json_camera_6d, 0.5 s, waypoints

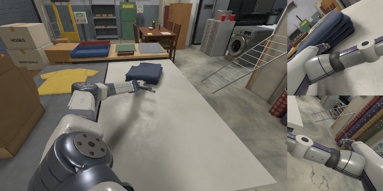R 523 405 220, 16 62 77, 48 -73 49, 96, tips 122 1 32, 26 132 109, 4 139 114, -16 133 108, -36 119 90. L -15 -28 999, 8 56 82, -21 82 -54, 96, tips 122 -2 32, 25 -133 108, 8 -135 117, -15 -134 108, -35 -118 91. Base. Head 54 36. Camera 539, 0 -81 -58
{"right": {"position": [0.523, 0.405, 0.220], "rotation": [-0.864, -0.291, 0.411, 0.478, -0.730, 0.488], "gripper": 0.096, "thumb": [0.122, 0.001, 0.032], "index": [0.026, 0.132, 0.109], "middle": [0.004, 0.139, 0.114], "ring": [-0.016, 0.133, 0.108], "little": [-0.036, 0.119, 0.090]}, "left": {"position": [-0.015, -0.028, 0.999], "rotation": [0.975, 0.129, -0.180, -0.207, 0.818, -0.536], "gripper": 0.096, "thumb": [0.122, -0.002, 0.032], "index": [0.025, -0.133, 0.108], "middle": [0.008, -0.135, 0.117], "ring": [-0.015, -0.134, 0.108], "little": [-0.035, -0.118, 0.091]}, "base": [0.000, 0.000, 0.000], "head": [0.948, 0.621]}

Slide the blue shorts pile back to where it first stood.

{"right": {"position": [0.522, 0.405, 0.222], "rotation": [-0.864, -0.291, 0.411, 0.478, -0.730, 0.489], "gripper": 0.096, "thumb": [0.122, 0.001, 0.032], "index": [0.026, 0.132, 0.109], "middle": [0.004, 0.139, 0.114], "ring": [-0.016, 0.133, 0.108], "little": [-0.035, 0.118, 0.092]}, "left": {"position": [-0.010, -0.043, 1.024], "rotation": [0.973, 0.133, -0.187, -0.215, 0.807, -0.550], "gripper": 0.096, "thumb": [0.122, -0.001, 0.032], "index": [0.025, -0.133, 0.108], "middle": [0.008, -0.134, 0.117], "ring": [-0.015, -0.133, 0.109], "little": [-0.035, -0.119, 0.092]}, "base": [0.000, 0.000, 0.000], "head": [0.946, 0.621]}
